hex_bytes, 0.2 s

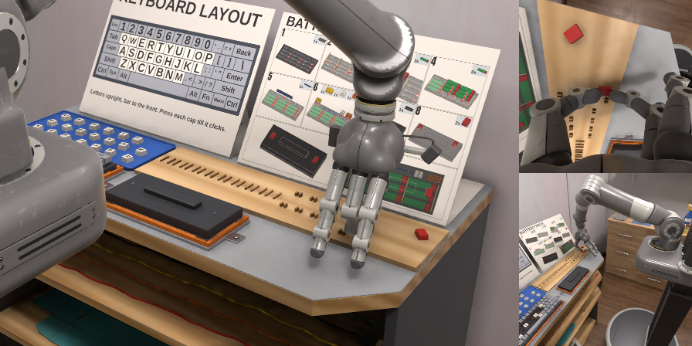R 168 559 977, -3 100 -6, -45 -7 -89, 13, tips 0 -20 158, 30 104 172, 0 17 160, -30 107 171. Base. Camera 589, 1 43 90, 100 -2 0

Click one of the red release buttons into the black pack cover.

6CC87876B8057FA839FFF8008008008007CC8168008008008007E57FD800800800
